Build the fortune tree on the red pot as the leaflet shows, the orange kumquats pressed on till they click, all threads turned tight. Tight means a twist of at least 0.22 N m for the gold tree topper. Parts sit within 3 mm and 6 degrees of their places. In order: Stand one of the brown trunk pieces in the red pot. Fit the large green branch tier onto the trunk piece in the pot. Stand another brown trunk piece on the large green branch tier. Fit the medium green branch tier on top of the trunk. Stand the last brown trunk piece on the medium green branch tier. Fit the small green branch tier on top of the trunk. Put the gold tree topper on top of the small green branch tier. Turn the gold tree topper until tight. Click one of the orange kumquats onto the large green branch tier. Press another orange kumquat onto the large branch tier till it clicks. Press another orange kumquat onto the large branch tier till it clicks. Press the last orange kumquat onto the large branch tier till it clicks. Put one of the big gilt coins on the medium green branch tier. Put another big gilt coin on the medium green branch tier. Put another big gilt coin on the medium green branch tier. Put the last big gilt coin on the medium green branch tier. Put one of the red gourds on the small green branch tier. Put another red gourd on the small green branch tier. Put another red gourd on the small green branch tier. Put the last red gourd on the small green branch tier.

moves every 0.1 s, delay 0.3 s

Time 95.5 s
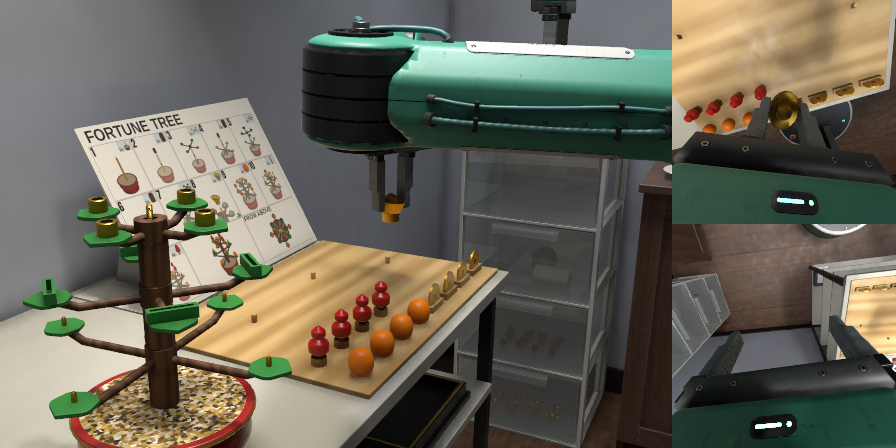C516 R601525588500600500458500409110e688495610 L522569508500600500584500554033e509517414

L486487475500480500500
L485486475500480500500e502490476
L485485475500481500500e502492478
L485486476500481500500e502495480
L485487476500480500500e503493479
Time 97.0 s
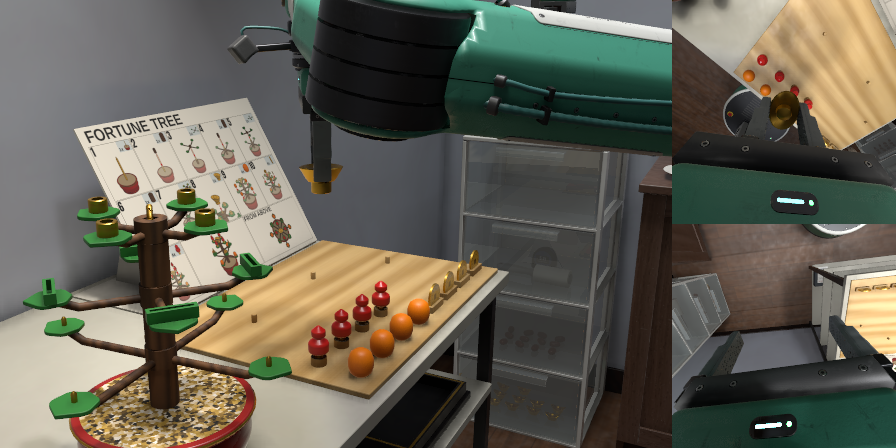C516 R601525588500600500458500409110e688496610 L498549469501600500490500600033e513507377

L486486475500480501500
L486485475500481501500
L486485475500481500500
L486486476500480500500
L486486476500480500500
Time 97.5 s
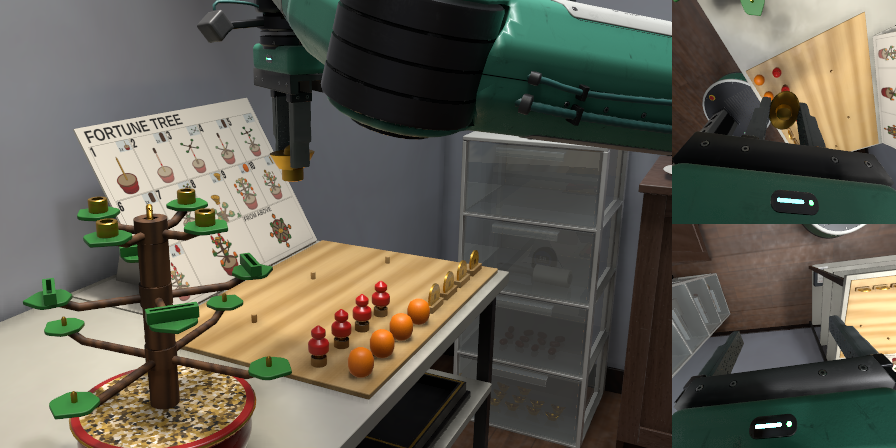C516 R601525588500600500458500409110e688496610 L491542457501600500455500589033e517505368

L486486476500480500500
L486486476500480500500e506494490
L486487476500481500500e506493491
L486488475500481500500
L486489475499480500500
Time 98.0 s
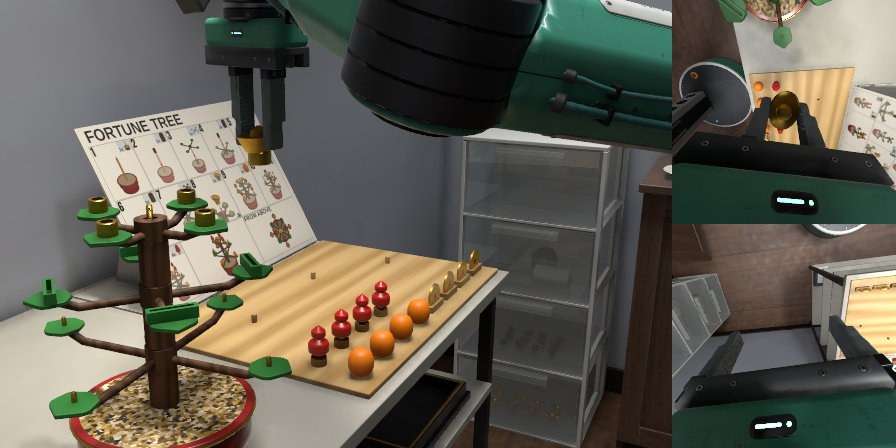C516 R601525588500600500458500409110e688496610 L482534443501600501424500565033e520503361

L486491476499480501500
L486492476500480501500
L486493475500481500500
L486495475500481500500
L486499476500480500500
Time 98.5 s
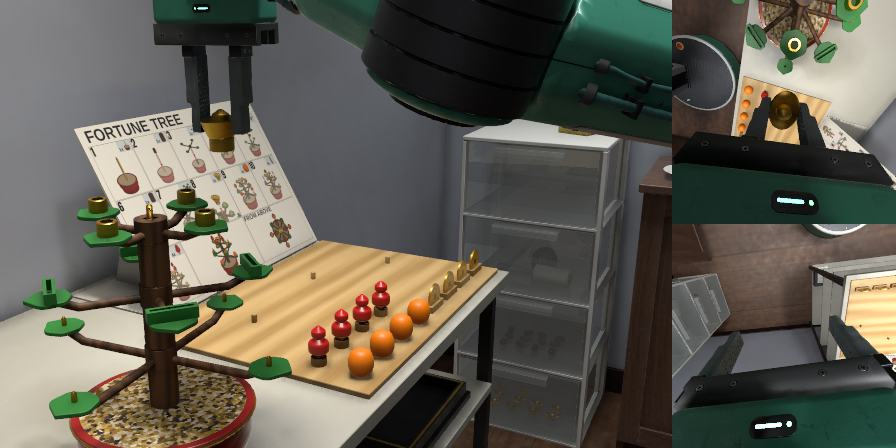C516 R601525588500600500458500409110e688495610 L474529430501600500406500533033e523501356

L487502476500480501500
L488505476500481501500
L488509477500482500500
L489511479500484500500
L492510484500487500500
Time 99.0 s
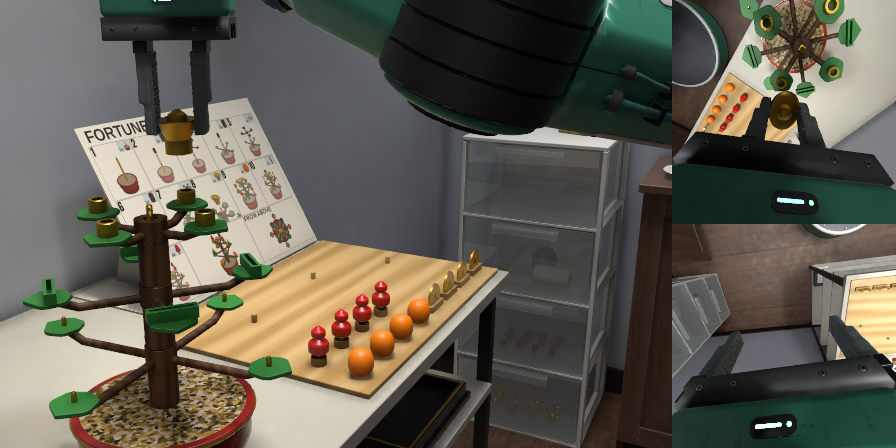C516 R601525588500600500458500409110e688495610 L466528417500600500400500497033e525502352

L496507489500491500500
L499503494
hold
L501499500
hold
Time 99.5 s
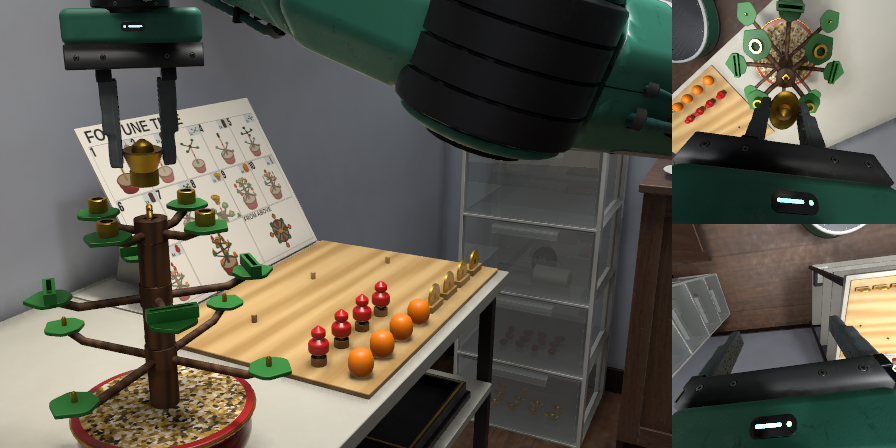C516 R601525588500600500458500409110e688495610 L461533408501600501404501471033e527505348

hold
L501499500
L501499501
hold
L502499501
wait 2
L501499499
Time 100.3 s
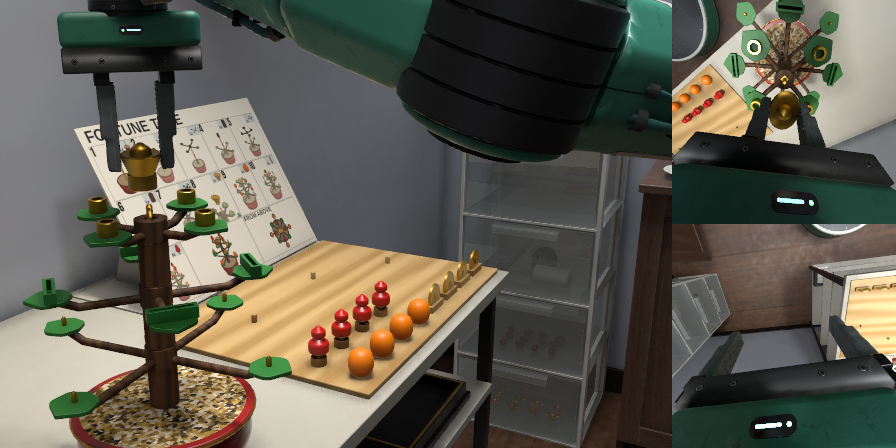C516 R601525588500600500458500409110e688495610 L460533408500600501405501470033e527505348

L502499496
L505499490500499500500
L506499487
L506499488
L504500492
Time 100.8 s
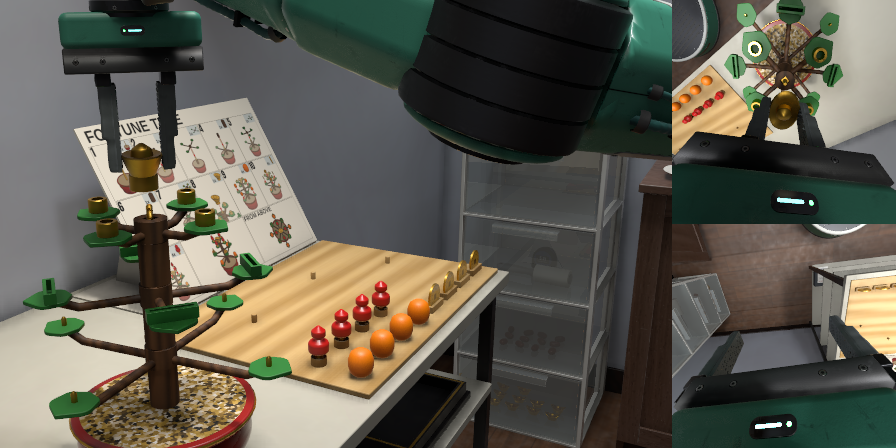C516 R601525588500600500458500409110e688495610 L461533407500600501405501470033e527505348

L502502496
L501504499
L501506499
L502507499
L502508499
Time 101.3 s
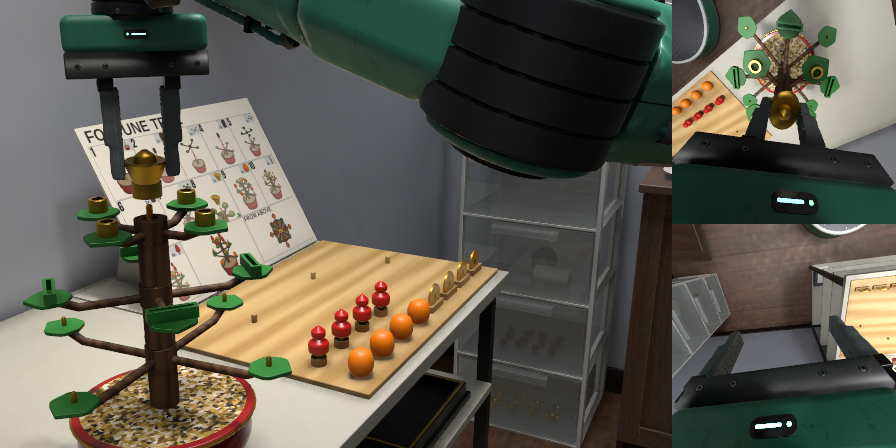C516 R601525588500600500458500409110e688495610 L463534403500600501405501469033e530506344

L501507499
L501503499
hold
hold
L501500499500522500500e500497501
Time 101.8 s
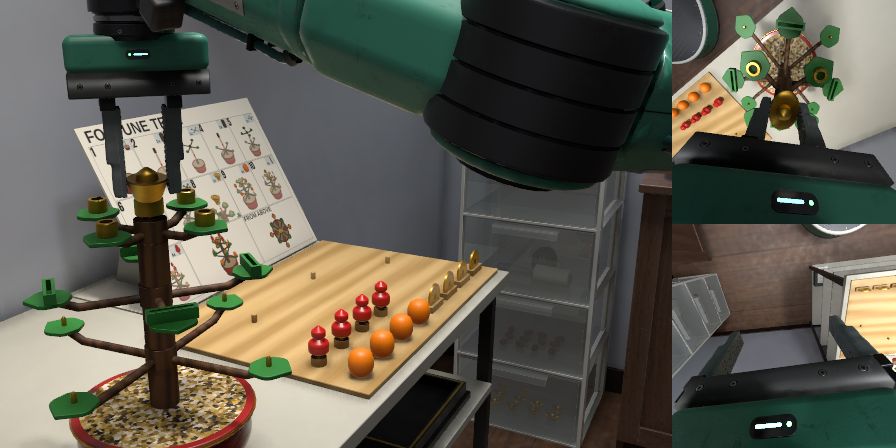C516 R601525588500600500458500409110e688495610 L463538403501600501405501469033e530508343

L501500499500544500500
L501500499500554500500
L501500499500555500500
L501500499500555500500
L501500499500555500500e499500501
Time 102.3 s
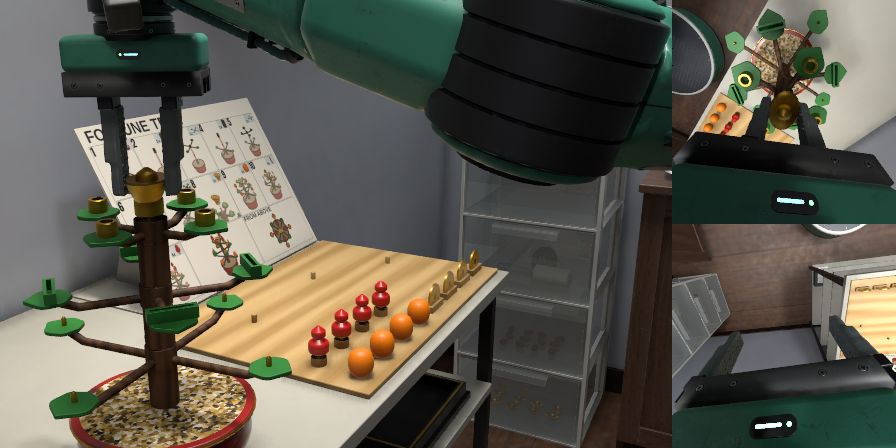C516 R601525588500600500458500409110e688496610 L463538403501600501400500509033e530507343

L501500499500554500500
L501500499500554500500
L501500499500554500500
L501500499500555500500
L501500499500555500500e501498500
